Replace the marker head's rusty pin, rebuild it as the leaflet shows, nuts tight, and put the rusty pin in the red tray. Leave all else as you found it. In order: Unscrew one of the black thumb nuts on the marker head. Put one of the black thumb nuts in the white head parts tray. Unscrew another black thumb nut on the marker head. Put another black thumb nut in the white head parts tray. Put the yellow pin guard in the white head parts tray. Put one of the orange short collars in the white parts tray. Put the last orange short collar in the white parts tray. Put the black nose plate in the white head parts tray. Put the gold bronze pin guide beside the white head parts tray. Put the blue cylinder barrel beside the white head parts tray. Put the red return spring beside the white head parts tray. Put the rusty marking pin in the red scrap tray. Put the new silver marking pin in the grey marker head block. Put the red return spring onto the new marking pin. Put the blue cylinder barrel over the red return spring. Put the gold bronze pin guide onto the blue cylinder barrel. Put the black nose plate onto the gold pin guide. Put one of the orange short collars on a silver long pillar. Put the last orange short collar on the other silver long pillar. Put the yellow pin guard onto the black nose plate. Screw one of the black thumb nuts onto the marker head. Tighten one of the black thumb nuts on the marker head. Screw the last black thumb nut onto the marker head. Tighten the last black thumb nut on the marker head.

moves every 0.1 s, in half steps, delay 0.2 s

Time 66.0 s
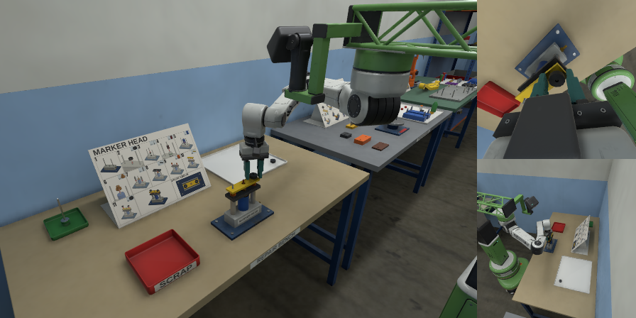C526 R513628471500600500600500506037e570560534

hold
hold
R502498499500500500463
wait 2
R500500500
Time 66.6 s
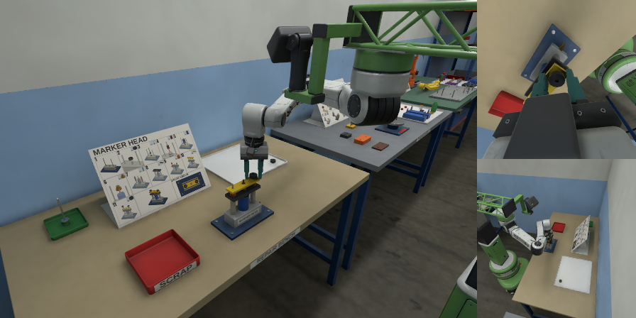C526 R513627471500600500600500500037e570561534

hold
hold
R500500500500492500500
R500500500500452500500e498486501
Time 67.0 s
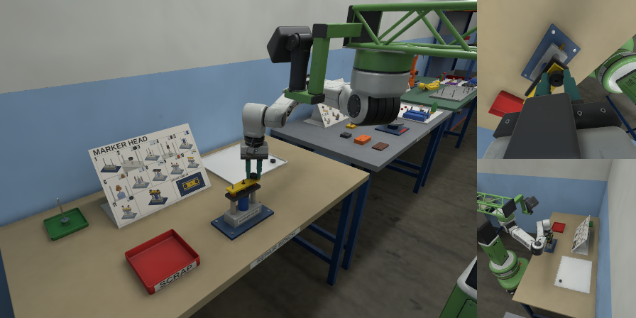C526 R513627471500600500600500500027e570561534

R500500500500412500500
R500500500500390500500e496470502
R500500500500386500500
R500500500500384500500e494470501
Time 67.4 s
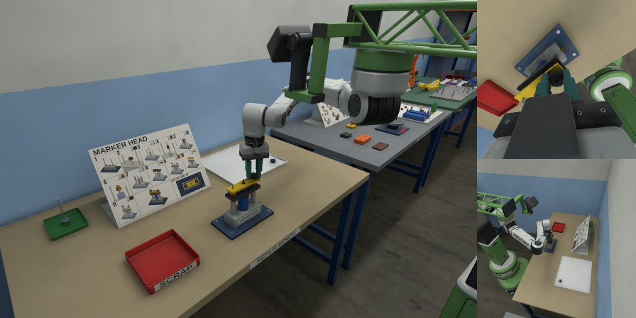C526 R513627471500600500586500551027e570557534

R500500500500384500500
R500500500500386500500
R500500500500386500500e495476498
R500500500500384500500
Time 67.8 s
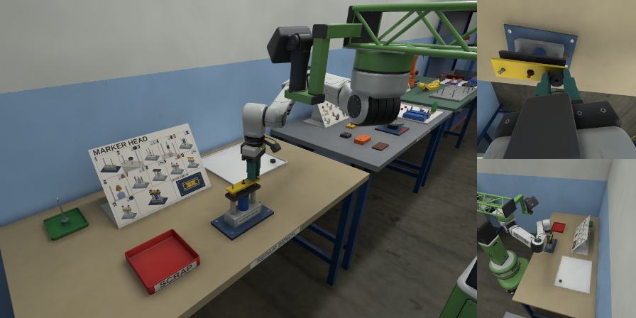C526 R513627471500600500520500598027e568551534

R500500500500384500500e495470498
R500500500500386500500
R500500500500386500500
R500500500500384500500e494478496
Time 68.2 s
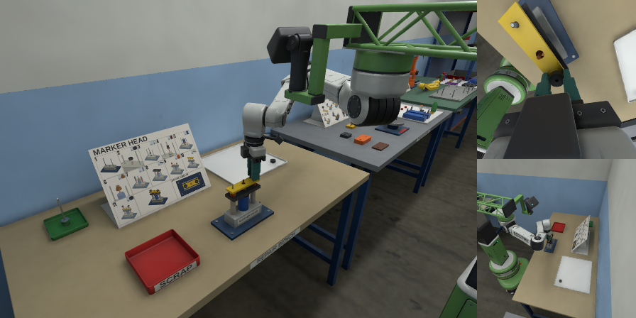C526 R513627471500600500440500580027e567546534

R500500500500384500500
R499500498500386500500
R500500500500386500500e492476492
R500500500500384500500
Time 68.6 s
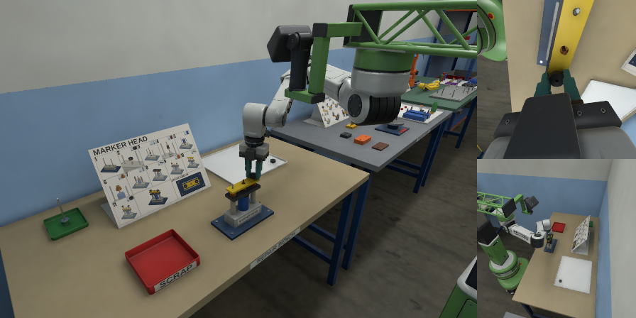C526 R513627471500600500400500509027e566541533

R502500499500384500500
R502500499500386500500e492476492
R502500499500386500500
R502500499500384500500
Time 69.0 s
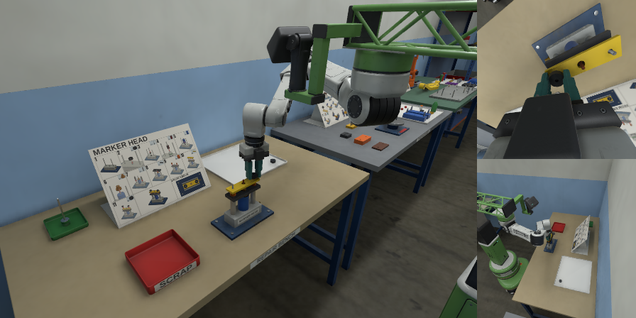C526 R513627471500600500427500432027e565536532

R502500499500384500500e491480491
R502500499500384500500
R502500499500386500500
R502500499500386500500e491478491
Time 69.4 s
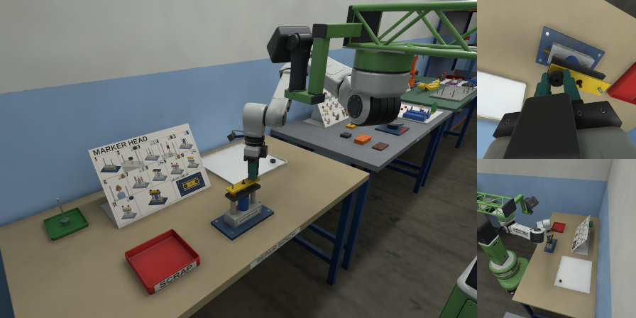C526 R513627471500600500502500400027e563532530

R502500499500392500500
R500500500500430500500
hold
hold
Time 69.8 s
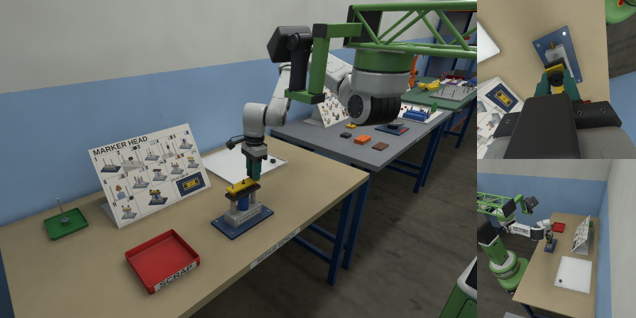C526 R513627471500600500566500425027e562528529

hold
R500500500500500500510
hold
hold
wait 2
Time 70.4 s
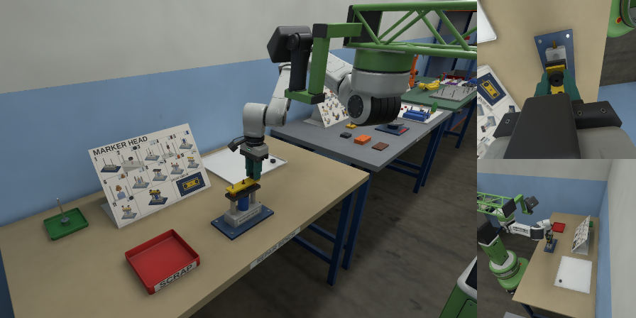C526 R513627471500600500568500426029e562528529

hold
R502500499500526500500
R502500499500570500500
R500498500500602500500e504514505
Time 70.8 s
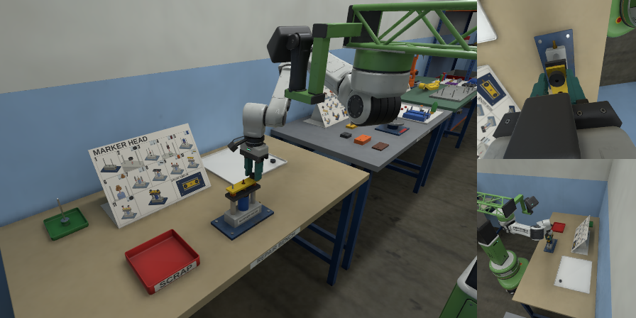C526 R513627471500600500566500425037e562529529

R500498500500614500500
R500500500500616500500
R500500500500616500500e505520506
R500500500500616500500
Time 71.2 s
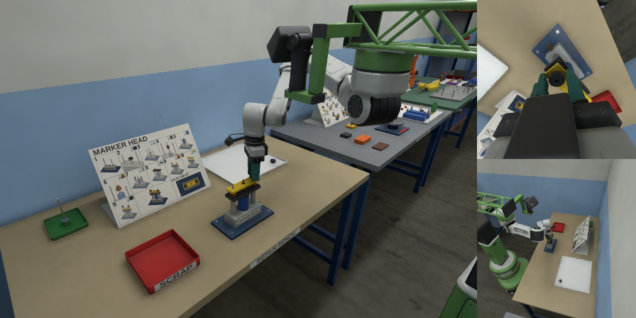C526 R513627471500600500489500401037e564533531

R500500500502616499500
R500500500500616500500e504520505
R500498500500616500500
R502498499500616500500
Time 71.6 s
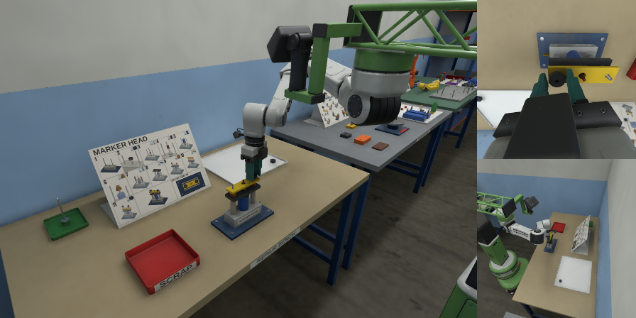C526 R513627471500600500418500443037e565537532

R500500500500616500500e503520503
R500500500500616500500
R500500500500616500500
R502500499500616500500e503522503
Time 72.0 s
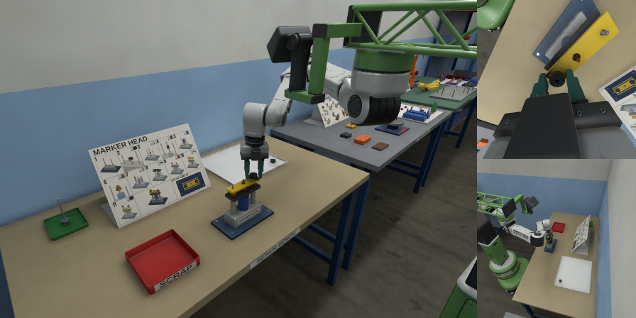C526 R513627471500600500403500523037e566542533

R500500500500616500500
R499500498500616500500
R500500500500616500500e503524501
R500500500500616500500
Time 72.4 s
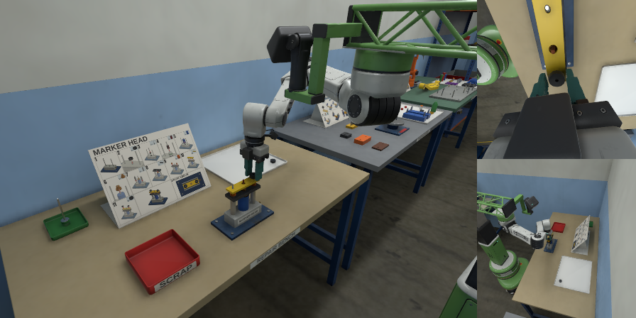C526 R513627471500600500444500583037e567547534

R500498500500616500500e506522504
R500498500498616501500
R502500499500616500500e503522501
R502500499500616500500
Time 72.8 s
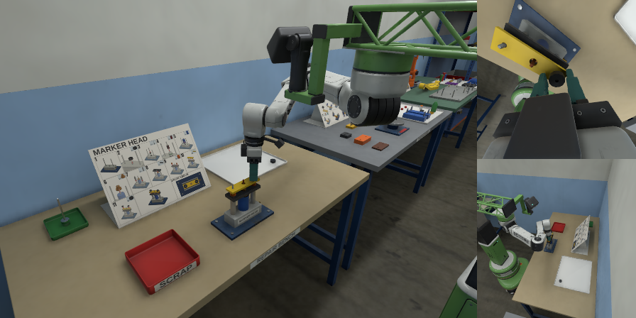C526 R512627471500600500525500597037e569552534

R500500500500614500500e502522499
R500500500500614500500
R500500500500616500500
R500500500500592500500e504520500
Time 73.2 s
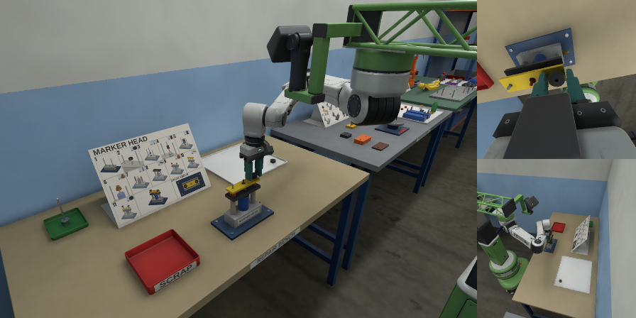C526 R513627471500600500589500546037e570557534

R500500500500546500500
hold
hold
R500498500500500500463
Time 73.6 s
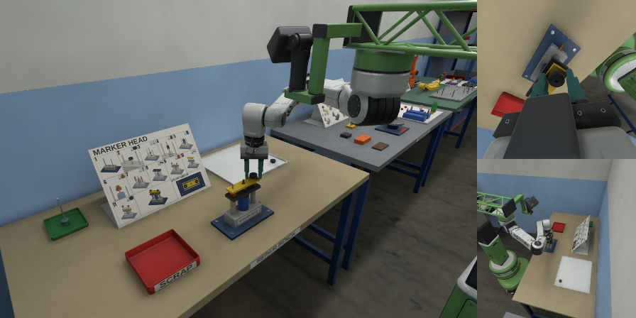C526 R513627471500600500600500495037e570560534

hold
R500500500
hold
hold
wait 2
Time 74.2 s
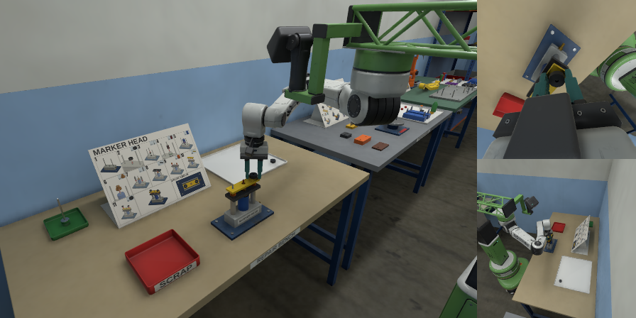C526 R513627471500600500600500495027e570560534

hold
R500498500500492500500
R500498500500452500500
R500498500500410500500e496478500
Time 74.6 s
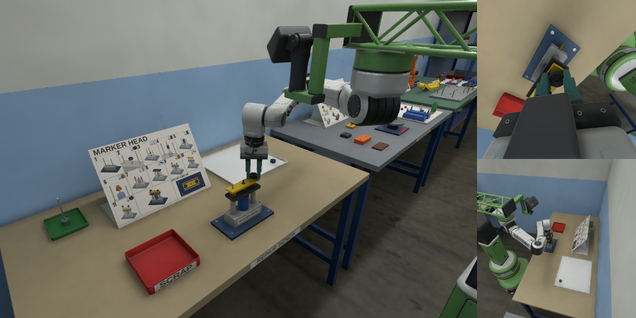C526 R513627471500600500600500501027e570560534

R500498500500390500500
R500498500500384500500e496474500
R500498500500384500500e494470501
R500498500500384500500
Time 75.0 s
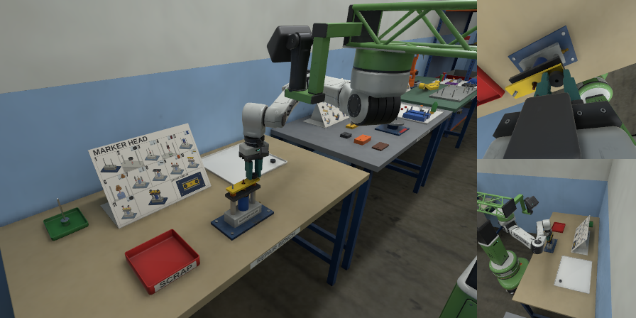C526 R513627471500600500576500565027e569555534

R502498499500384500500e495470498
R502498499500384500500
R502498499500384500500
R500498500500384500500e494474496
